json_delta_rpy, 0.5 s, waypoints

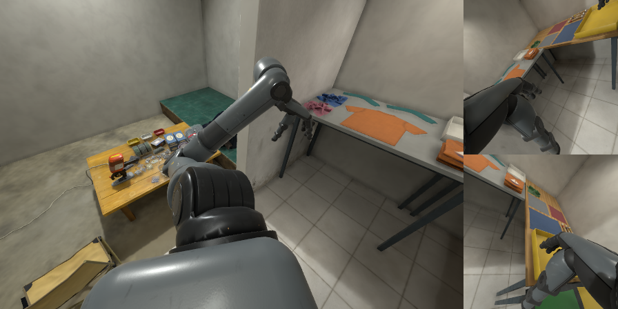R 606 19 180, 0 0 -100, 100 0 0, 96, tips 17 -13 122, 29 106 123, 6 107 125, -18 107 121. L 342 501 231, 0 0 -100, -100 0 0, 96, tips 17 13 122, 29 -106 123, 6 -107 125, -18 -107 121. Base. Head 80 42. Camera 64 83 562, 13 73 -67, 98 -17 0

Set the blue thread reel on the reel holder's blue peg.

{"right": {"position": {"x": 0.2, "y": -1.1, "z": 0.5}}, "left": {"position": {"x": 0.8, "y": -0.6, "z": -0.7}}, "base": {"forward": 0.0, "left": 0.0, "turn_left": -14.7}}
